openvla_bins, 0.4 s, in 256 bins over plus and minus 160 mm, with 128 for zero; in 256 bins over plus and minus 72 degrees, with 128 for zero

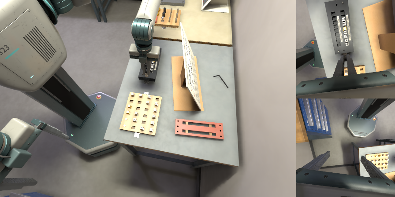R -294 175 452, 5 45 89, 44 -81 38, 128. L -8 -138 800, 5 46 89, 98 15 -14, 11. Base. Camera 1540, -5 -45 -89

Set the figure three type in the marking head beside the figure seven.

128 127 128 128 128 128 255 147 70 156 128 128 128 14 128 128 128
